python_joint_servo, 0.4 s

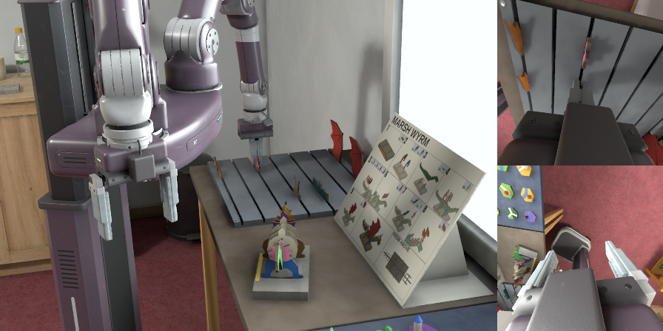R joints 67 15 1 137 0 27 -23, 165 -438 289, 0 0 -100, -71 -71 0, 94. L joints 80 38 59 69 0 14 35, 121 532 30, 0 0 -100, 91 42 0, 5. Torso joints 763. Base. Camera 553 -1306 719, -23 91 -35, 97 23 -4
right.servo_j([1.175, 0.263, 0.009, 2.399, 0.004, 0.468, -0.396])
right.gripper.move(0.094)
left.servo_j([1.394, 0.670, 1.036, 1.199, -0.008, 0.237, 0.614])
left.gripper.move(0.005)
torso.move(0.763)
base.move(0.000, 0.000, 0.000)

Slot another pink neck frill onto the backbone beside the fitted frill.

left.servo_j([1.346, 0.353, 1.041, 1.439, -0.003, 0.303, 0.601])
left.gripper.move(0.000)
